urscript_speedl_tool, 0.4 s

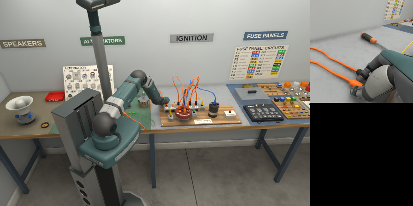R 40 1020 1416, -24 82 53, 90 -1 43, 6, tips 16 31 125, 16 60 126, 6 44 74. Base. Camera 1895, -1 58 81, 100 2 0

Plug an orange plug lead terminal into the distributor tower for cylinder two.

speedl(in_tool([0.002, -0.002, 0.002, 0.00, 0.00, 0.00]), a=5)
rq_move(255)
set_thumb([0.000, 0.014, -0.007])
set_index([0.003, -0.015, -0.003])
set_middle([0.000, 0.000, -0.008])
set_base([0.000, 0.000, 0.000])
